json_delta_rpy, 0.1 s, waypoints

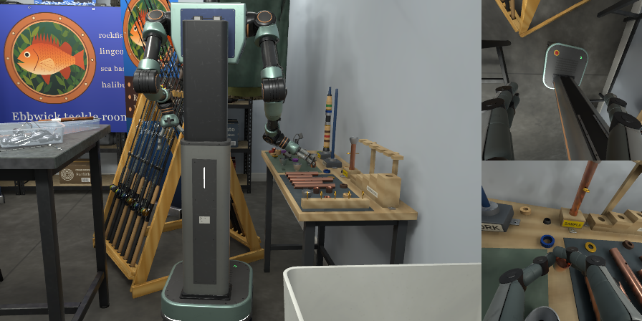R 93 -486 55, -14 -85 -51, -96 -1 28, 7, tips 0 -16 144, 12 -5 142, -12 20 147. L 145 192 114, -10 -20 -97, 15 -97 19, 126, tips 0 75 145, 12 -74 147, -12 -74 147. Base. Camera -1852 -230 496, 97 4 -22, 5 -100 1

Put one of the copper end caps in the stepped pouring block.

{"right": {"position": {"x": -96.5, "y": -63.0, "z": 13.1}, "rotation": {"roll": -0.5, "pitch": 0.1, "yaw": -4.0}, "grip": 0.00, "thumb": {"thumb_x": 0.0, "thumb_y": 8.8, "thumb_z": -3.1}, "index": {"index_x": 0.0, "index_y": -0.6, "index_z": -0.7}, "middle": {"middle_x": 0.0, "middle_y": -14.9, "middle_z": -5.0}}, "left": {"position": {"x": 0.0, "y": -1.0, "z": 0.5}, "rotation": {"roll": 0.0, "pitch": -0.3, "yaw": -0.3}}, "base": {"forward": 0.1, "left": 0.1, "turn_left": 0.1}}
